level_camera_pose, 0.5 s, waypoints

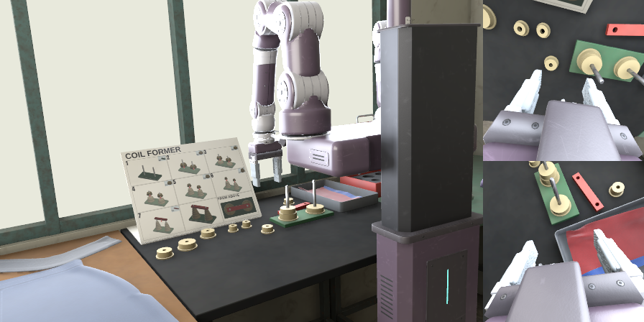R 355 312 1440, -64 73 -22, -30 2 95, 93. L 61 306 1301, 1 100 1, 87 -2 49, 68. Base. Camera 460, -1 18 98, 100 7 0
R589578610436573478470502595093 L515577575501600501587498549068 B500500500

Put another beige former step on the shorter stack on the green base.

L473583553500600501587500549068
